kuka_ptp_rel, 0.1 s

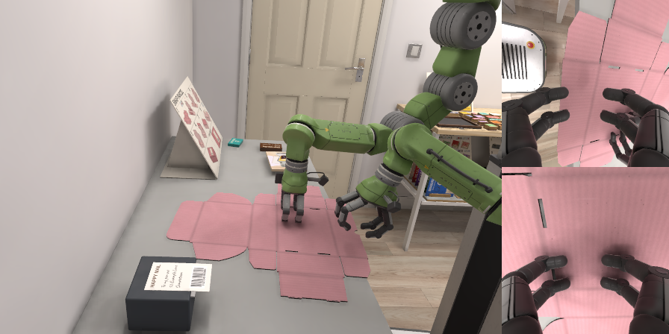R joints -19 -6 41 63 139 120 68, 474 -63 0, 1 0 -100, -1 100 0, 44, tips 18 -31 130, 18 29 129, -18 29 130, -18 -30 130. L joints -42 -36 28 116 128 115 9, 324 58 47, 35 2 -94, 93 13 35, 44, tips 18 30 130, 18 -30 131, -18 -30 131, -18 30 131. Torso joints 744. Base. Camera 563 852 543, 3 -92 -40, -100 -6 6

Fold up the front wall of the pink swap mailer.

R: PTP_REL {A1 0.06, A2 0.13, A3 -0.29, A4 -0.10, A5 0.22, A6 -0.39, A7 0.15}
R: GRIP(44.3)
L: PTP_REL {A1 -1.51, A2 -0.72, A3 -0.22, A4 0.64, A5 -0.05, A6 -0.64, A7 -0.19}
